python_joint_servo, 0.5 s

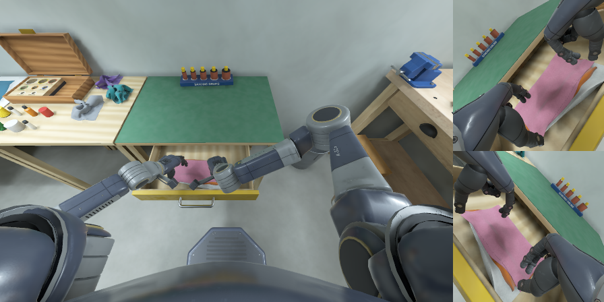R joints 7 76 -121 102 24 -67 104, 396 53 782, 4 2 -100, 94 34 5, 16, tips 11 12 125, 22 45 123, 6 41 123, -10 40 64, -21 40 58. L joints 87 61 -121 115 32 -42 28, 402 214 780, 3 -1 -100, -93 37 -4, 77, tips 15 -1 125, 24 -94 126, 7 -91 126, -10 -40 66, -21 -39 60. Torso joints 551. Base. Head 0 56. Camera 104 1 1400, 56 0 -83, 0 -100 0
right.servo_j([0.126, 1.327, -2.112, 1.787, 0.416, -1.167, 1.807])
right.gripper.move(0.016)
right.move_thumb(0.011, 0.012, 0.125)
right.move_index(0.022, 0.045, 0.123)
right.move_middle(0.006, 0.041, 0.123)
right.move_ring(-0.010, 0.040, 0.064)
right.move_little(-0.021, 0.040, 0.058)
left.servo_j([1.510, 1.061, -2.114, 2.000, 0.556, -0.729, 0.494])
left.gripper.move(0.077)
left.move_thumb(0.015, -0.001, 0.125)
left.move_index(0.024, -0.094, 0.126)
left.move_middle(0.007, -0.091, 0.126)
left.move_ring(-0.010, -0.040, 0.066)
left.move_little(-0.021, -0.039, 0.060)
torso.move(0.551)
base.move(0.000, 0.000, 0.000)
head.move(-0.001, 0.978)

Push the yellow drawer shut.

right.servo_j([0.080, 1.380, -2.024, 1.905, 0.495, -1.313, 1.815])
right.move_index(0.022, 0.045, 0.124)
right.move_middle(0.006, 0.041, 0.122)
right.move_little(-0.022, 0.039, 0.057)
left.servo_j([1.552, 1.229, -2.029, 2.096, 0.738, -0.707, 0.463])
left.gripper.move(0.096)
left.move_thumb(0.015, 0.012, 0.123)
left.move_index(0.024, -0.106, 0.124)
left.move_middle(0.006, -0.107, 0.125)
head.move(0.000, 0.978)
